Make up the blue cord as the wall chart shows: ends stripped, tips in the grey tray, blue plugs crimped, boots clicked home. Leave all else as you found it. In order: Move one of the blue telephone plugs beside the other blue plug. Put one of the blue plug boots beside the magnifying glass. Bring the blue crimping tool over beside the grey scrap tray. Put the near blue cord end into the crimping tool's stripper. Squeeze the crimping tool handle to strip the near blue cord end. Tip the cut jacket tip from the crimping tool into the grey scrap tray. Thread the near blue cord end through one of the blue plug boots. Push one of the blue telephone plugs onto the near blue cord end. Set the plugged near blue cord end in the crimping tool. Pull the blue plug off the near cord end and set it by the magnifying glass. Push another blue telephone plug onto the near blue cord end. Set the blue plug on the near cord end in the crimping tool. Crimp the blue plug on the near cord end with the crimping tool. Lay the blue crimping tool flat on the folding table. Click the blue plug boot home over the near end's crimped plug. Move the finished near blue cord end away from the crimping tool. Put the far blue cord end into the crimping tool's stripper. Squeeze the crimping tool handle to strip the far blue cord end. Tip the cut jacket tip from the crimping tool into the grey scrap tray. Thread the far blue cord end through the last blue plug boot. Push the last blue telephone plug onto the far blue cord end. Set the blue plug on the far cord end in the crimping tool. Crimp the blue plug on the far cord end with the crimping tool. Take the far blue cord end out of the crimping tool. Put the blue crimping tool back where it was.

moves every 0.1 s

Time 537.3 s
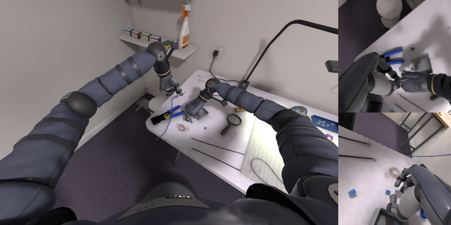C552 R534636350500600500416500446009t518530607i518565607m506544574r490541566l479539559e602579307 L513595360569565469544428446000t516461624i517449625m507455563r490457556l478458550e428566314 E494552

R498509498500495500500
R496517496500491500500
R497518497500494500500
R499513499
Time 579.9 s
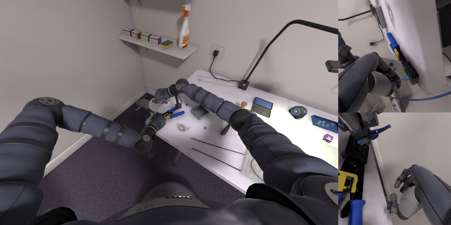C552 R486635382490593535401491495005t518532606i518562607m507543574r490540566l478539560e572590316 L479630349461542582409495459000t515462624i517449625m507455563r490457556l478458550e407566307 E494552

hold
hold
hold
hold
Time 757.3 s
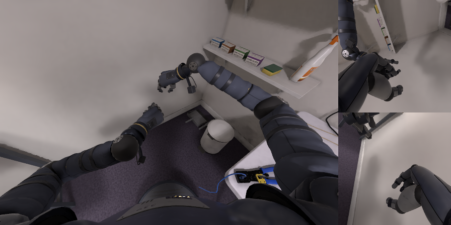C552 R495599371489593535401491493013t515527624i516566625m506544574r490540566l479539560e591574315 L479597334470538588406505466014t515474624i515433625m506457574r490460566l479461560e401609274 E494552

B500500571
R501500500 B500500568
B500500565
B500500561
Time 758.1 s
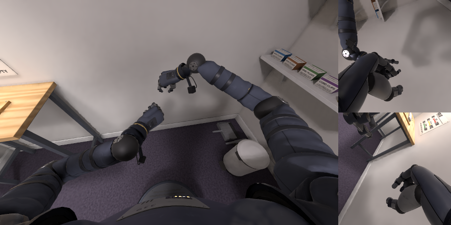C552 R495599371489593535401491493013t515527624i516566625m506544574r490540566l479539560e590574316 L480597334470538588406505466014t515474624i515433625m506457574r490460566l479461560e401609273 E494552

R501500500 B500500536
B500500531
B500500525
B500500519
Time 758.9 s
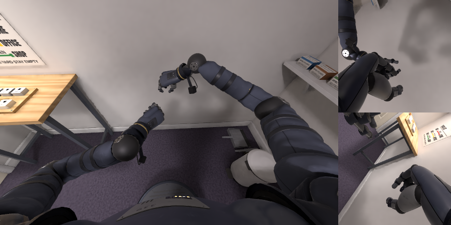C552 R496599371489593535401491493013t515527624i516566625m506544574r490540566l479539560e589574317 L480597334470538588406505466014t515474624i515433625m506457574r490460566l479461560e400609272 E494552

R500499500 B483500499
B472500500
B462500500
B453500500
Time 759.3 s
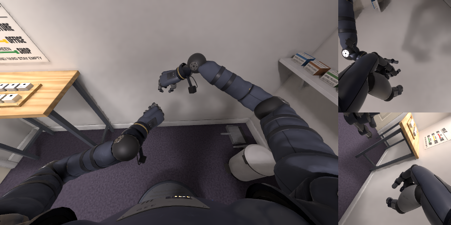C552 R496599371489593535401491493013t515527624i516566625m506544574r490540566l479539560e588574319 L480597334470538588406505465014t515474624i515433625m506457574r490460566l479461560e400609274 E494552

B446500500
B440500501
B436500501
B434500501
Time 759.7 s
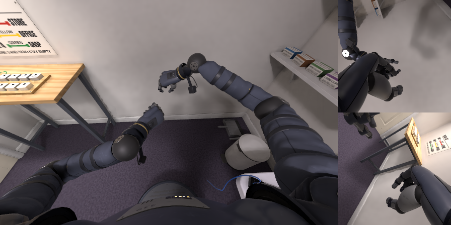C552 R495599371489593535401491493013t515527624i516566625m506544574r490540566l479539560e588574321 L480597334470538588406505465014t515474624i515433625m506457574r490460566l479461560e400609276 E494552

B433500500
B434500500
R500500500 B437500501
L500500500 B441500501
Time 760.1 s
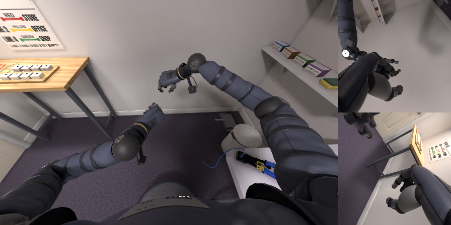C552 R495599371489593535401491493013t515527624i516566625m506544574r490540566l479539560e588574321 L480597334470538588406505466014t515474624i515433625m506457574r490460566l479461560e400609276 E494552

B447500501
B454500500
B463500500
B472500500
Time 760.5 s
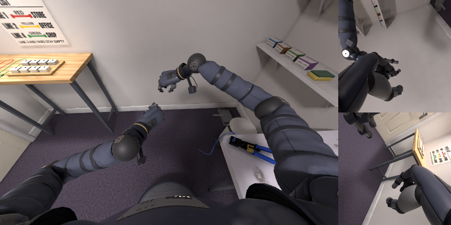C552 R495599371489593535401491493013t515527624i516566625m506544574r490540566l479539560e588574319 L480597334470537588406505466014t515474624i515433625m506457574r490460566l479461560e400609274 E494552

B483500500
B493500499
B499500495
B501500486
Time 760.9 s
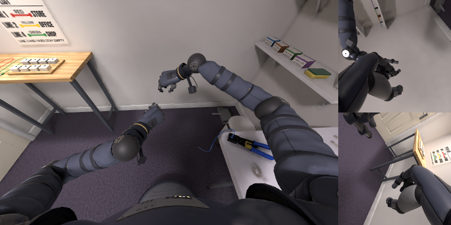C552 R495599371489593535401491493013t515527624i516566625m506544574r490540566l479539560e588574317 L480597334470538588406505466014t515474624i515433625m506457574r490460566l479461560e400609271 E494552

B501500475
R502499499 B500500464
L502499499 B500500455
L502500500500501500500 B500500448
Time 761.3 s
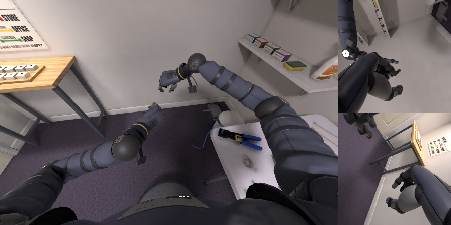C552 R496599371489593535401491493013t515527624i516566625m506544574r490540566l479539560e587574319 L480597334470538588406505466014t515474624i515433625m506457574r490460566l479461560e399609270 E494552

B500500441
B500500434
R501500499 B500500428
B500500424
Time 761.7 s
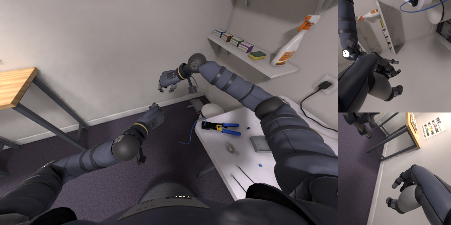C552 R496599371489593535401491493013t515527624i516566625m506544574r490540566l479539560e586574319 L480597334471538588406505466014t515474624i515433625m506457574r490460566l479461560e399609269 E494552

B500500422
B500500421
R500499500500501500500 B500500421
B500500421
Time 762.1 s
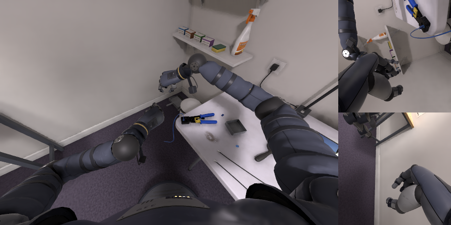C552 R496599371490593535401491494013t515527624i516566625m506544574r490540566l479539560e586574319 L480597334471538588406505466014t515474624i515433625m506457574r490460566l479461560e399609269 E494552

B500500424
B500500429
B500500434
B500500440
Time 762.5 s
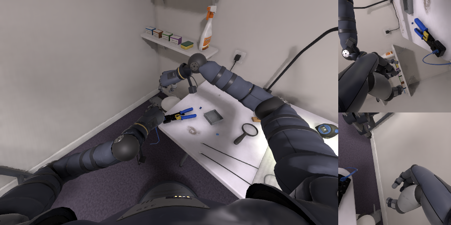C552 R496599371490593535401491494013t515527624i516566625m506544574r490540566l479539560e587574319 L480597334471538588406505466014t515474624i515433625m506457574r490460566l479461560e399609270 E494552

B500500448
R499500499 B500500457
B500500466
B500500475
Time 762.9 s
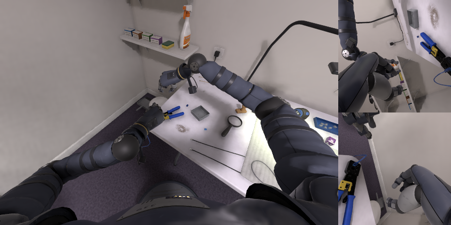C552 R496599371490593535401491494013t515527624i516566625m506544574r490540566l479539560e588574318 L480597334471538588406505466014t515474624i515433625m506457574r490460566l479461560e399609271 E494552

R499500500 L499500500 B500500485
R498500500500499500500 L498500500
hold
hold
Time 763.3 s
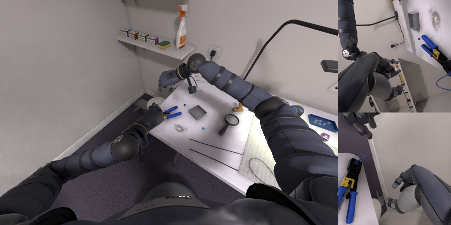C552 R495599371489593535401491493013t515527624i516566625m506544574r490540566l479539560e589574317 L480597334471538588406505466014t515474624i515433625m506457574r490460566l479461560e400609272 E494552

hold
hold
E503499
E516496
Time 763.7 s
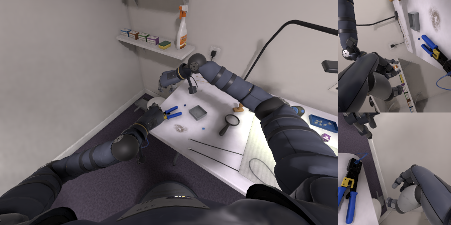C552 R496599371489593535401491493013t515527624i516566625m506544574r490540566l479539560e589574316 L481597334471538588406505467014t515474624i515433625m506457574r490460566l479461560e400609272 E495552

E531492
E535491
hold
hold
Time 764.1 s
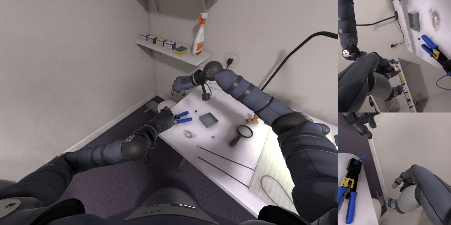C550 R513600370494593536401491506013t515527624i516566625m506544574r490540566l479539560e599575304 L493598336483538591402505479014t515474624i515433625m506457574r490460566l479461560e405609284 E502550

hold
hold
hold
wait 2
L497514503498500498500
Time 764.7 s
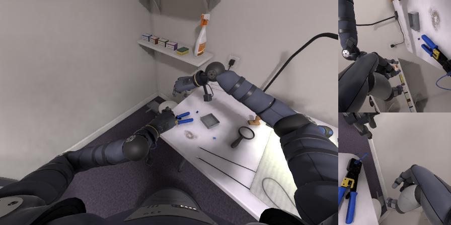C550 R514600370494593536401491507013t515527624i516566625m506544574r490540566l479539560e599575303 L494598336484538591402506480014t515474624i515433625m506457574r490460566l479461560e406610285 E502550

L493527506496500496500
L492532507495500496500
L493532508495501496500
L494533509495501496500
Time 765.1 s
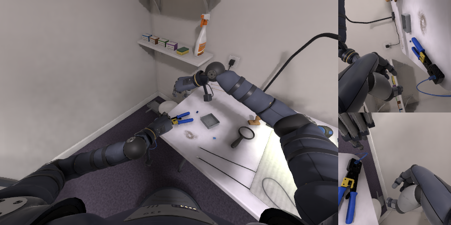C550 R514600370494593536401491507013t515527624i516566625m506544574r490540566l479539560e599575303 L491613339486546588403510480014t515474624i515433625m506457574r490460566l479461560e399610277 E502550

L494532509495500496500
L495532510495500496500
L496530511495501496500
L498520511497501497500
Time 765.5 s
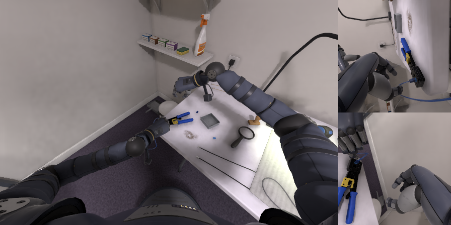C550 R514600370494593536401491507013t515527624i516566625m506544574r490540566l479539560e599575303 L489626344490553584403514479014t515474624i515433625m506457574r490460566l479461560e396610272 E502550

L499511509
L499506509
L499505509
L499505509
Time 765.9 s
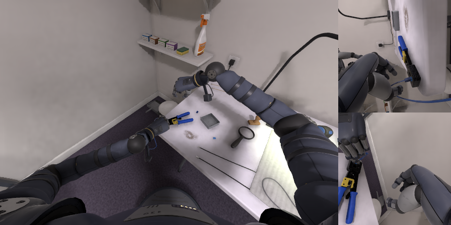C550 R514600370494593536401491507013t515527624i516566625m506544574r490540566l479539560e599575303 L489629348490553584403515479014t515474624i515433625m506457574r490460566l479461560e396610273 E502550

L499505508
hold
L500501501
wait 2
Lt500495500i500503500
